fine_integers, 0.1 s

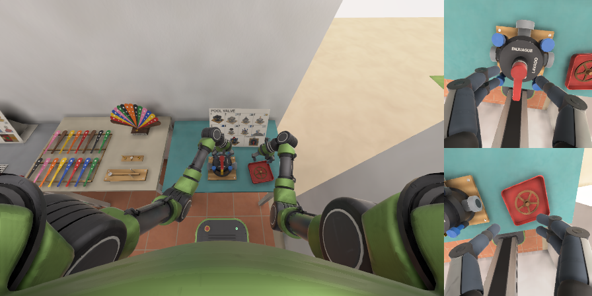R 497 -241 982, 0 0 -100, -8 -100 0, 60, tips 0 -39 145, 12 38 147, -12 38 147. L 524 -2 984, 0 8 -100, 1 -100 -8, 59, tips 0 39 145, 12 -37 147, -12 -38 147. Base. Head 0 60. Camera 101 -1 1819, 50 0 -87, 0 -100 0
49720,-24135,98247,31388,-1256,-32,5992,0,-3878,14531,1152,3831,14650,-1152,3816,14683,52378,-183,98407,-30591,-105,-66,5921,0,3864,14518,1152,-3742,14657,-1151,-3794,14684,0,0,0,-11,10484

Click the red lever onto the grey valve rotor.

49719,-24127,98230,31382,-1256,-30,6025,0,-3816,14530,1151,3872,14634,-1151,3936,14682,51687,4716,99639,-30755,-373,-39,5966,0,3873,14494,1152,-3781,14660,-1151,-3834,14687,11,-1,1,-36,10490
